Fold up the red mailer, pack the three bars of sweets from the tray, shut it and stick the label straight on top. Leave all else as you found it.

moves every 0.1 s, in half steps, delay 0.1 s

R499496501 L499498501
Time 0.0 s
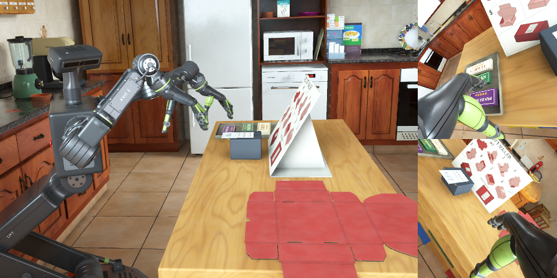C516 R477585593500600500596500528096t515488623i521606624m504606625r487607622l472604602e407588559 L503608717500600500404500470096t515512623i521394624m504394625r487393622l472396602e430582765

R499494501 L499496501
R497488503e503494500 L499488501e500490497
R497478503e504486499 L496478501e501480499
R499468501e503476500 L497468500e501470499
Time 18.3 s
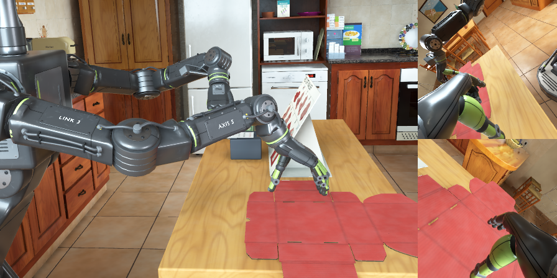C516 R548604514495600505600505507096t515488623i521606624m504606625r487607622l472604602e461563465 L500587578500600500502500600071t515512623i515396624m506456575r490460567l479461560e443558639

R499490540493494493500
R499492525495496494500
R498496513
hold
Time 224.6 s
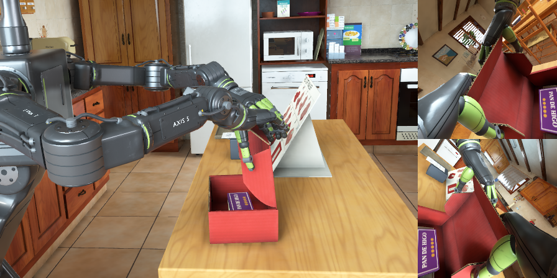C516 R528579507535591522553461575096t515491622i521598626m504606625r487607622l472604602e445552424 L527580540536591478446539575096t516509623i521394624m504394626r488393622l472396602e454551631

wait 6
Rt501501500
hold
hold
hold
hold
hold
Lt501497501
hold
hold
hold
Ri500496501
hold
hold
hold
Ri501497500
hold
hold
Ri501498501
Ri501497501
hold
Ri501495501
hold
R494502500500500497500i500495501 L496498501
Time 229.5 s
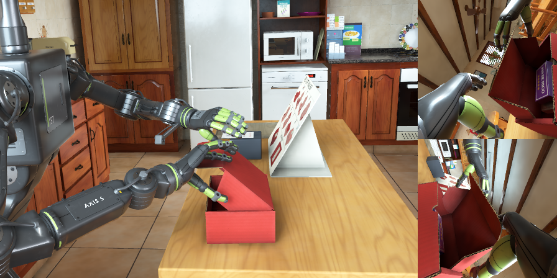C516 R507591498588543522513435575095t517491622i522595627m504606625r487607622l472604602e407588418 L511588555576561478474561575096t515509624i521394624m504394626r488393622l472396602e428577646

L531476556499500531500t500502500
Rt499499500i500497501 L530474543499500531500
R499500496 L527476538499500531500t500501500
Ri499497500 L524480532501500527500
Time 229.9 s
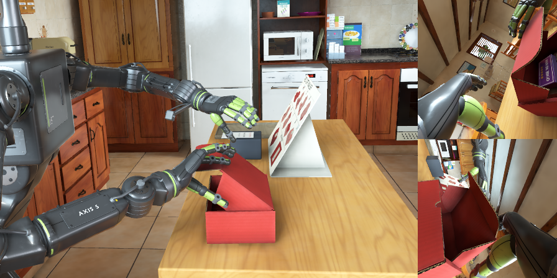C516 R506592497589540522511434575096t515488623i522596627m504606625r487607622l472604602e402591419 L518584567561576478461553575096t515512623i521394624m504394626r488393622l472396602e431555654

Ri499497500 L516484523501500518500
L508488512500500511500
Ri500496501
hold
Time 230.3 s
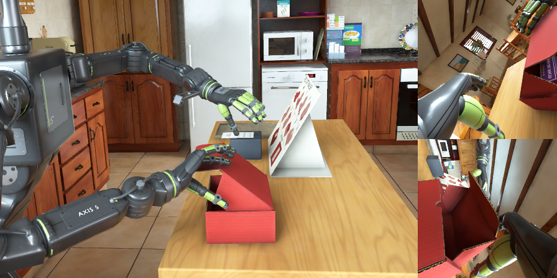C516 R506593496589540522511435575096t515488623i520595626m504606625r487607622l472604602e402591419 L521582571551583478455548575096t515512623i521394624m504394626r488393622l472396602e434537653

hold
Ri500497501 L497498500
Ri500498501
Ri500499500
Ri501500500 L497498497500498500500t500488502i500516502m500510500r500510500l500508504
Ri501501499 L493496493501496504500t500486502i500517502m500512500r500512500l500509505
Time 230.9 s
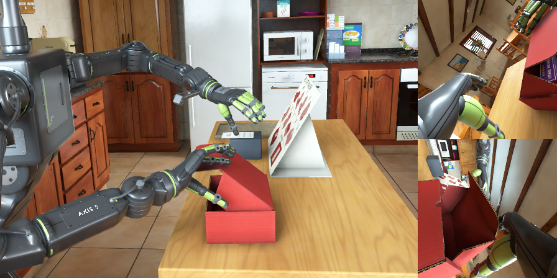C516 R506592496589540522511435575096t515488623i520596627m504606625r487607622l472604602e402591419 L521582571551583478455548575096t515512623i521394624m504394626r488393622l472396602e434537653

L489492485502494511500t500487501i500514501m500511500r500510499l500510505
L482488475504490516500i500510500m500511500r499511500l500511503
R497498500499500499500i500498501 L477484470505486523500i500509500m500512500r499512500l500511502
L473484465506484527500i500502500m500511500r500511500l500504500
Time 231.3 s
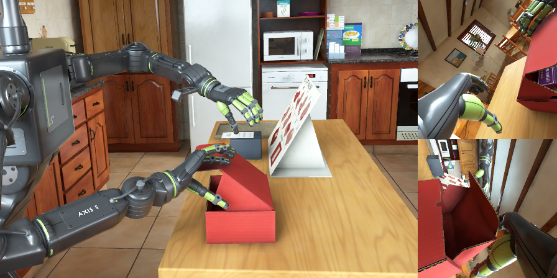C516 R506593496589540522511435575096t515488623i521597626m504606625r487607622l472604602e402591419 L519581568546587482448543574071t515497626i521414626m504409626r488408622l473411609e436538652

Ri500497501 L473482465508482529500t500498498i500502500m500505500r500505500
Ri501499500 L473484462508482529500t500492499m500503499r500503500l500501499
Ri501500500 L473482462508482529500t500499500
L473482462506482530500t501488500i500508499m500505499
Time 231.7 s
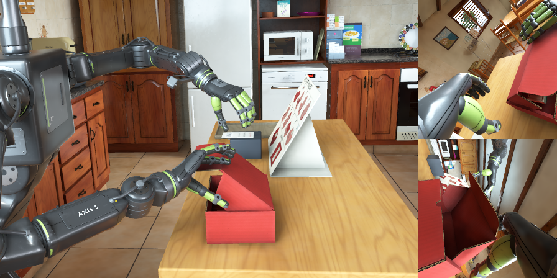C516 R506593496589540521511435575096t515488623i520597626m504606625r487607622l472604602e402591419 L513578561528595491431527567059t515493624i521419626m504419625r487418622l473416609e442533646

Ri501499500 L471482464506482530500t500497500i500501499m499500500
Ri501499500 L473484465508482529500t501485499i500506499m500503500
L473484465508482529500t500501500i500496500m500498501
Ri500498501 L473484462506482530500
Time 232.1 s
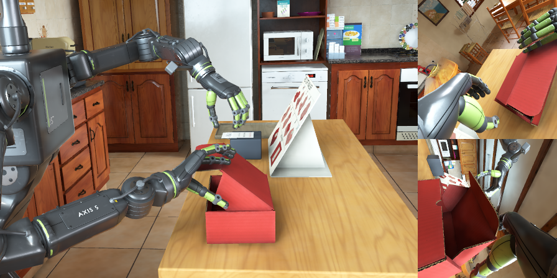C516 R506593496589540521511435575096t515488623i521598626m504606625r487607622l472604602e402591419 L507575554507600499419506558047t515484624i521423625m504421625r487419622l473418609e449527637

Ri500497501 L475486450506484527500
Ri500498500 L477492428505488520500
Ri501499500 L483496412504492513500
L490500408
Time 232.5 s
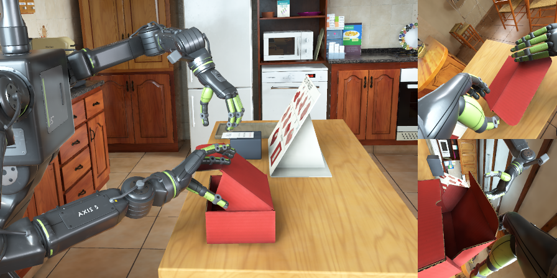C516 R506593496589540521511435575096t515488623i521597626m504606625r487607622l472604602e402591419 L501573543487599503413487547052t515486625i521420625m504420626r487419622l473418609e456522624

R499498496i501500500 L493504408
R496498487 L493504411500500500500e523494416
R497498476 L496512422e517498424
R500498465 L498528445
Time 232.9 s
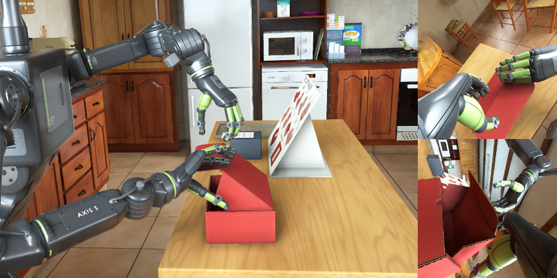C516 R506593495589540521511435575096t515488623i521598626m504606625r487607622l472604602e401590419 L499574522484599505413484546052t515487625i521420625m504420626r487419622l473418609e463520605

R510498455500500503500i500498501 L502544470
R526498446498500504500i499497501 L505546490
R538500453497498511500 L501538501497500497500
R535506479495496524500 L496524504495500494500
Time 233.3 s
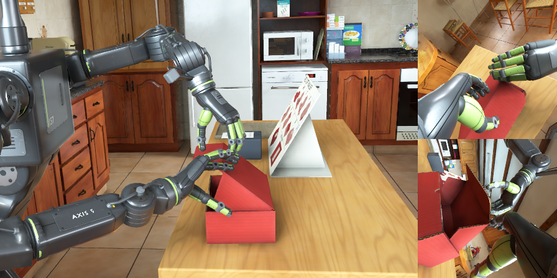C516 R509593484589541521512435575096t515488623i521597626m504606625r487607622l472604602e401585414 L500582514484599505413484546052t515487625i521420625m504420626r487419622l473418609e465524597

R526508498493496531500i500507498 L493514504497500494500
R518506502493498528500i501509498
R514506503495498524500i501508498 Li501501501
R513506505495498524500
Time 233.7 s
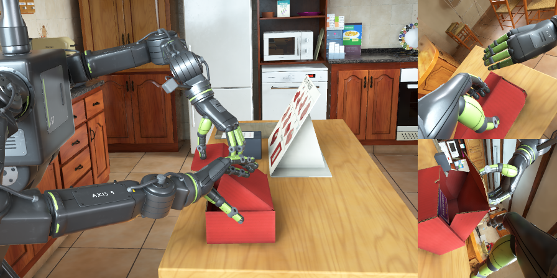C516 R515595482579558522522441578096t515488623i521602625m504606625r487607622l472604602e412568408 L500586514488599503412488546052t515487625i520419625m504420626r487419622l473418609e465526599

R513506505495498524500
R514506503495498524500 Li501502500
R515508508496498525500
R520508506493498528500e557428523
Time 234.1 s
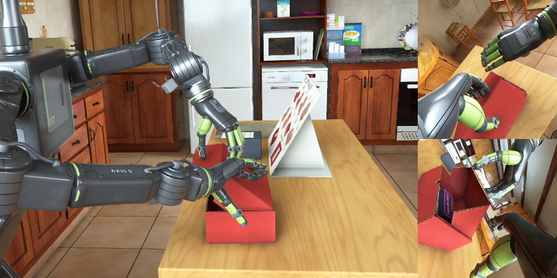C516 R518598482567571521530448580096t515488623i521605624m504606625r487607622l472604602e422553408 L500586514488599503412488546052t515487625i521419626m504420626r487419622l473418609e465526599

R521510505492496532500e561424533 Le502502496
R524510505492496535500e566420545 Li500502499
R525510507492498535500e568428555
R525510507492498535500e564434563
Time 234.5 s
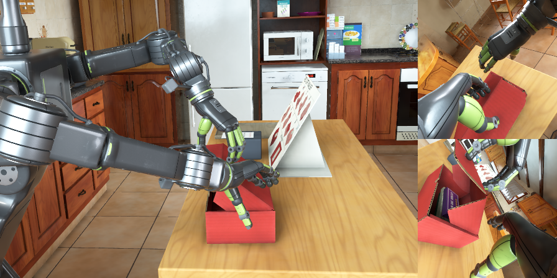C516 R523600483548585519539460583096t515488623i521605625m504606625r487607622l472604602e435537415 L500586514488599503412488546052t515487625i521419626m504420626r487419622l473418609e465526599

R525510507493498537500
R527508508493496534500
R527512508492496535500e557496570
R527512508492496535500e554514570
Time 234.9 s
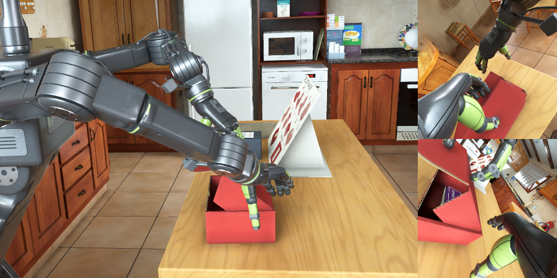C516 R528604484524596515546475586096t515488623i521605625m504606625r487607622l472604602e448526429 L500586514488599503412488546052t515487625i521420625m504420626r487419622l473418609e465526599

R524516511493498534500e549526570
R517522527493498528500e546542567
R509530541494498522500e535550558
R497534549495498513500e521546538
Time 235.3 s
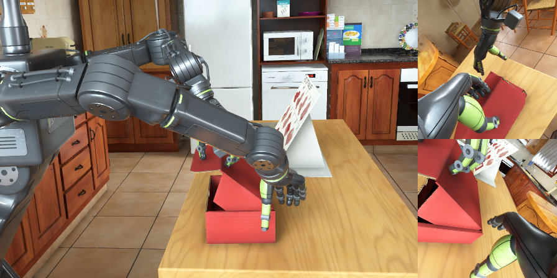C516 R533608487499599511548491587096t515488623i521605625m504606625r487607622l472604602e458531443 L500586514488599503412488546052t515487625i521420625m504420626r487419622l473418609e465526599

R486532549e508536514 Li500501501
R480516535e499516499
R480504519
R486498508 Li499501500
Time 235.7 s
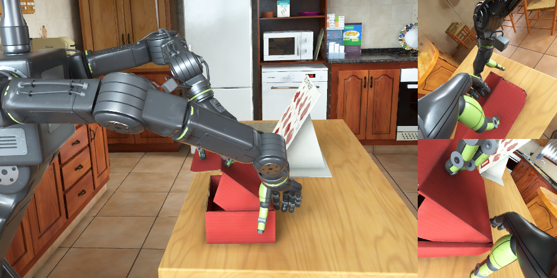C516 R531615496493599509547496588096t515488623i521605625m504606625r487607622l472604602e461537447 L500586514488599503412488546052t515487625i521420626m504420626r487419622l473418609e465526599

Ri500501500 L497498503
hold
R497498503500500500500i501501500
hold
Li500499500
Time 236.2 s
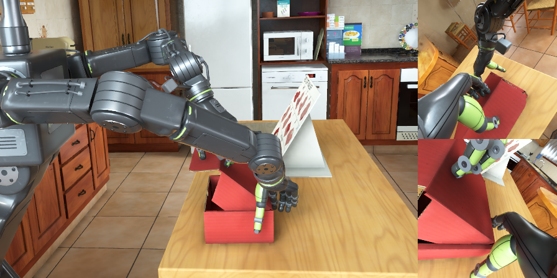C516 R530615497493599509548495588096t515488623i521606624m504606625r487607622l472604602e460537446 L500586514488599503412488546052t515487625i520421626m504420626r487419622l473418609e465526599

R494496503 L497498503
R493494504 L497498506
Li501500500
R496496504 Lt499500500i501500499
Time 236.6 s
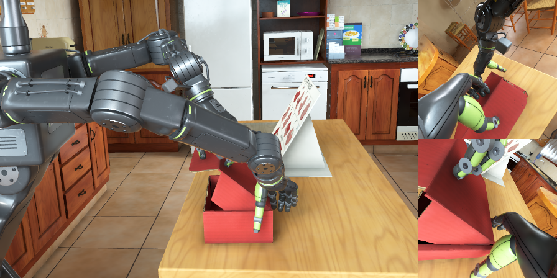C516 R530614497493599509548495588096t515488623i521605624m504606625r487607622l472604602e460536445 L500586514487599503412488546052t516487625i520420626m504420626r487419622l473418609e465526599

Ri501502499
hold
hold
Li500500501
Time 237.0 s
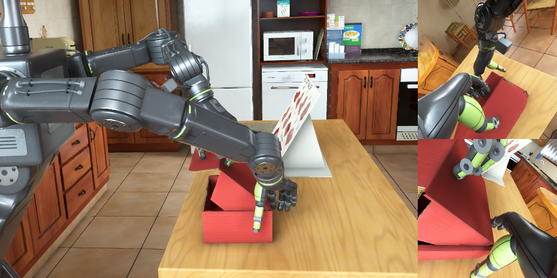C516 R530614497493599509548495588096t515488623i521604625m504606625r487607622l472604602e460536445 L500586514487599503412488546052t515487625i521420625m504420626r487419622l473418609e465526599

Ri501504499 L496498501499500499500
Ri501505498 L496500501497500497500
L496502504497500494500
Ri500501500 L496502504495500491500t501500500
Ri500499501 L496504504493500490500
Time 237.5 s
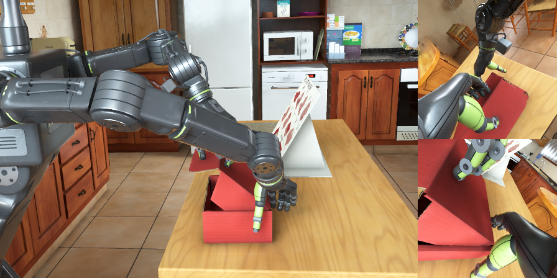C516 R530614497493599509548495588096t515488623i522608623m504606625r487607622l472604602e460536445 L499586514490599501412490546052t514487625i521419626m504420626r487419622l473418609e465526600

L496504504495500489500e498500510
Ri500498501 L496504504495500489500
L496504504495500489500t500499499i499501499
L493504504496500490500
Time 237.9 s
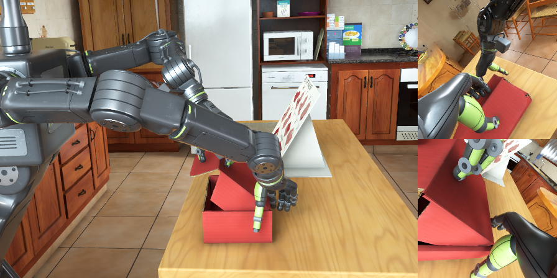C516 R530614497493599509548495588096t515488623i521606624m504606625r487607622l472604602e460536445 L499587514498600497411500546053t515487625i521420626m504420626r487419622l473418609e464526603

L493504504496500490500
Ri499499500 L496504504493500490500
L496506504493500490500i501500501
L496504504495500489500t500500501
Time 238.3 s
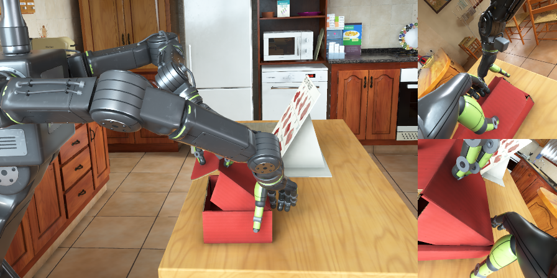C516 R530614497493599509548495588096t515488623i521606624m504606625r487607622l472604602e460536445 L499588514505600493412508546051t515486624i520420625m504420626r487419622l473418609e464528605

Ri500501500 L496504504495500489500
L496504504495502489500t500500501
L496506504495500489500
L496506504495500489500
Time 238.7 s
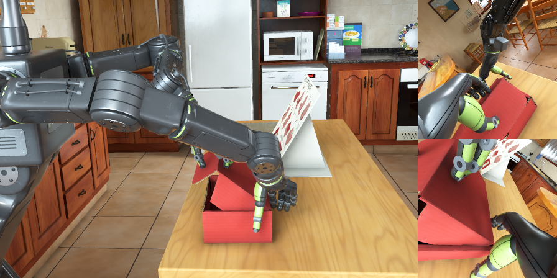C516 R530614497493599509548495588096t515488623i520606624m504606625r487607622l472604602e460536445 L498589515513598489413517546052t515486625i521420626m504420626r487419622l473418609e464530607

L496506504495500489500
L496504504493500490500
L498506504492500488500e498512510
L501508504493500487500
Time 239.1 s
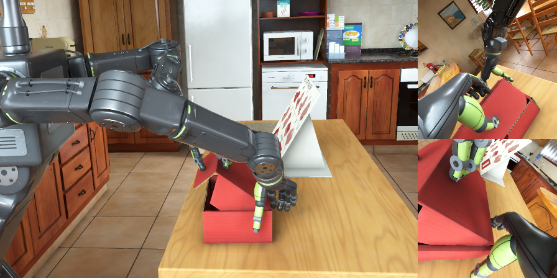C516 R530614497493599509548495588096t515488623i520606624m504606625r487607622l472604602e460536445 L498590515521597485415526545052t515487625i521420626m504420626r487419622l473418609e464534609

L504508504495500489500
Ri501500500 L506508503495500489500
L506506503495500489500t499500500
L506506503495500489500t499499499
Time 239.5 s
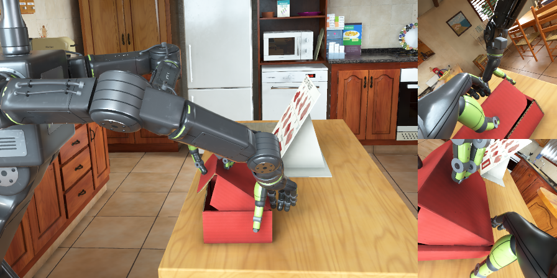C516 R530614497493599509548495588096t515488623i521606624m504606625r487607622l472604602e460536445 L499592515529594480417535544053t515487625i521420626m504420626r487419622l473418609e464537611

L507504504495500489500
L507504504495500489500
L510504505495500489500
L514506503495500489500
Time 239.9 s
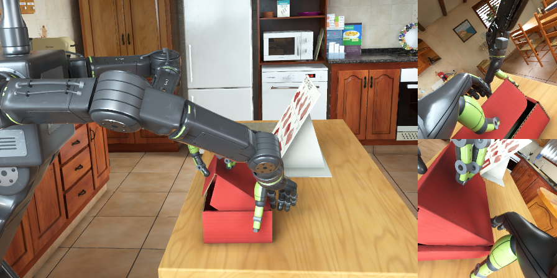C516 R530614497493599509548495588096t515488623i521605624m504606625r487607622l472604602e460536445 L500592515536590476420543543054t516488624i521420626m504420626r487419622l473418609e463541612

L518508502t498497500
L521506502499498496500t498496500
L517504503
L510502502499500499500
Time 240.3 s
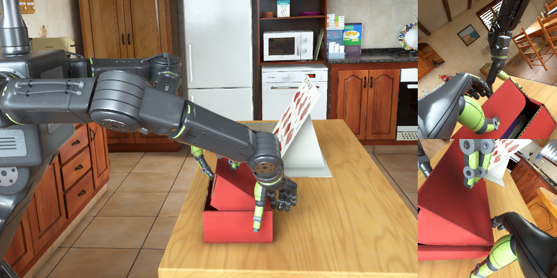C516 R530614497493599509548495588096t515488623i520605624m504606625r487607622l472604602e460536446 L503594515540588474423548541054t516489624i521420626m504420626r487419622l473418609e463544613

Lt498496501
L503500503t498495501
Ri502501500
L500504503499500496500t498495500
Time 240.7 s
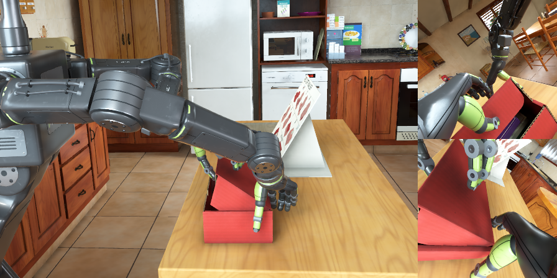C516 R530614497493599509548495587096t515488623i520605624m504606625r487607622l472604602e460536446 L504594515540588474423548541053t515488625i521420626m504420626r487419622l473418609e463545613

L497510503497500491500
L494514505495500489500
L493516507495500489500t498496499
L491516505495500489500
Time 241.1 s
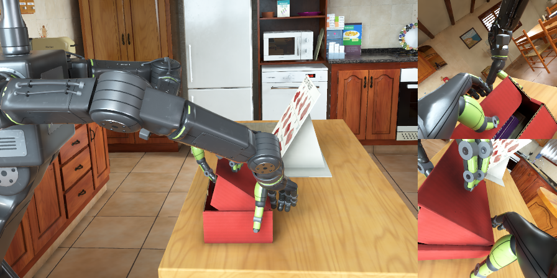C516 R530614497493599509548495587096t515488623i521606624m504606625r487607622l472604602e460536445 L503596515544585472425552541051t515486625i521420626m504420626r487419622l473418609e463548614

L490516504493500487500
L490516504493500487500t499500500e493530504
L489518505496500490500i500501499e494522503
L491514503500500497500t500501500
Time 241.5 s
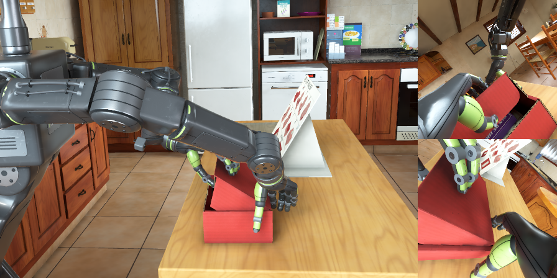C516 R530614497493599509548495587096t515488623i521606624m504606625r487607622l472604602e460536445 L501599515551580468430560538049t514484624i521419626m504420626r487419622l473418609e461555615

R494498503500500500500 L494512503503500506500t499502500
R494496503500502500500 L499506501505500511500i499503500
L500504500508500514500t499501500i499504500
R494498503 L501502499509500516500
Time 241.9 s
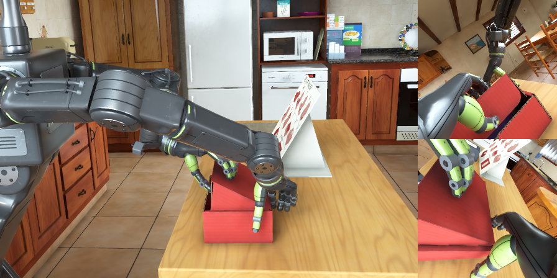C516 R530614497493599509549495587096t515488623i521606624m504606625r487607622l472604602e460536445 L500601515549582469428558539053t515487624i521418625m504420626r487419622l473418609e461555615

R494498503499500499500 L501504499511500517500i500504500
L500506500511500517500i500502500r500502500l500502500
R496498501 L500504500509500516500t500492500m500502500r500505500l500505500
Ri502499500 L500506500509500519500t500490499i501503500e508470485
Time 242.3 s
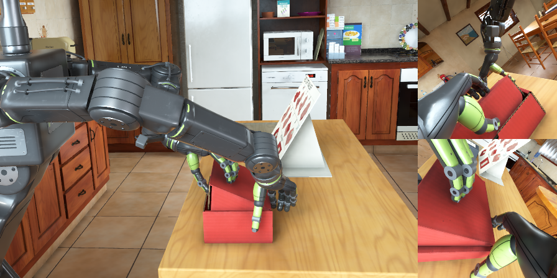C516 R529614497494599509550495587096t515488623i521607624m504606625r487607622l472604602e460535445 L500602515539589475422546543056t515490624i520419625m504420626r487420622l473418609e463550613

L501506499509500519500
L499506499511500517500t500492500
L497506500511500517500t499494500
L497506500509502519500t499496500i500500501
